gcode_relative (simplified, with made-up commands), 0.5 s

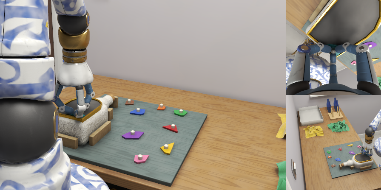R 311 239 93, -1 0 -100, 65 -76 -1, 13, tips 0 -15 132, 13 7 132, -12 6 132. Base. Camera -115 -420 456, 67 65 -36, 71 -70 5

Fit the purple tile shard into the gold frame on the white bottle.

G91 G1 X-0.1 Y0.2 Z21.3 A0.0 B0.0 C0.0 S18.1
M100 (thumb) 0.0 -2.0 1.2
M100 (index) 1.6 1.5 1.2
M100 (middle) -2.5 2.4 1.1
